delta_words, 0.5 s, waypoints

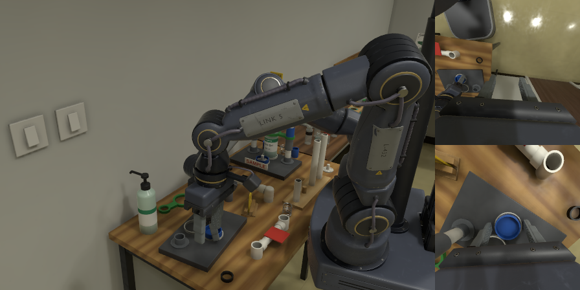R -2 749 978, 20 98 3, 16 0 -99, 70. L -12 503 655, -4 100 2, -54 0 -84, 50. Base. Camera 791, 1 43 90, 100 -1 0

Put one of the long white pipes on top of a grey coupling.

R right 23 up 47 away 25 tipaway 0 close 29 L right 37 down 45 away 134 tipaway 5 cw 22 tipleft 5 close 9 B500500500
